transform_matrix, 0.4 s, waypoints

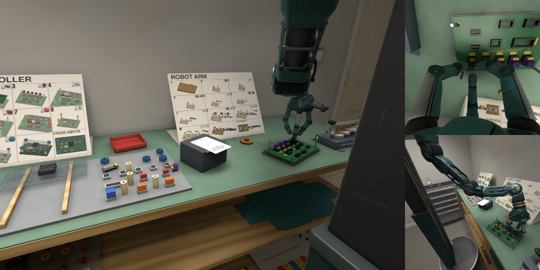R 413 -430 61, 0 0 -100, 31 95 0, 23, tips 0 -20 152, 17 10 152, -17 10 152. Base. Camera -167 290 365, 83 -43 -36, -45 -89 3
matrix: -0.951 0.309 0.002 0.413 0.309 0.951 -0.003 -0.430 -0.003 -0.003 -1.000 0.061; gripper: 0.023; thumb: 0.000 -0.020 0.152; index: 0.017 0.010 0.152; middle: -0.017 0.010 0.152
base: 0.000 0.000 0.000

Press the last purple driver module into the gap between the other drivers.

matrix: -0.951 0.310 0.002 0.413 0.310 0.951 -0.004 -0.430 -0.003 -0.003 -1.000 0.117; thumb: 0.000 -0.019 0.152; middle: -0.016 0.009 0.152
